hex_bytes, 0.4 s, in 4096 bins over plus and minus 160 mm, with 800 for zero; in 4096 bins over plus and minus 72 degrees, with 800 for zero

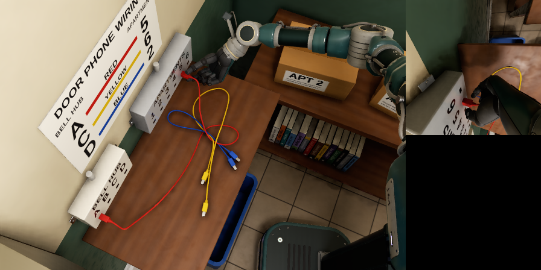R -49 1007 652, -90 5 -43, 3 100 4, 14, tips 15 26 124, 15 68 125, 7 43 71, -10 41 63, -22 39 56. Base. Camera 1112, -1 91 41, 100 1 0

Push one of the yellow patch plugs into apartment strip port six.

7FE7FC796800800800D8C8008008007FD7F28067F48018138008008008097FF81B800800800
